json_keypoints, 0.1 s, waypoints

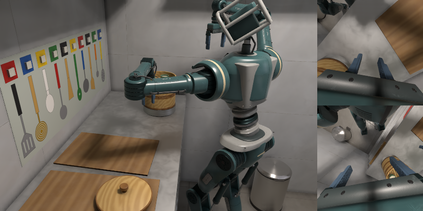R 277 -79 451, 0 0 -100, 0 100 0, 110. L 366 314 182, 0 1 -100, 15 99 0, 46. Base. Camera -636 999 711, 73 -55 -41, -60 -80 1
{"right": {"points": [277.4, -78.9, 570.7, 277.1, -143.8, 450.6, 277.3, -13.8, 450.7]}, "left": {"points": [366.2, 313.7, 302.0, 370.7, 346.8, 182.1, 360.7, 281.8, 181.8]}, "base": [0.0, 0.0, 0.000]}

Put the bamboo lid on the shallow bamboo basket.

{"right": {"points": [277.6, -79.0, 569.9, 277.3, -143.9, 449.8, 277.5, -13.9, 449.9]}, "left": {"points": [366.4, 314.1, 302.6, 371.3, 346.8, 182.6, 361.5, 281.7, 182.5]}, "base": [0.0, 0.1, 0.000]}
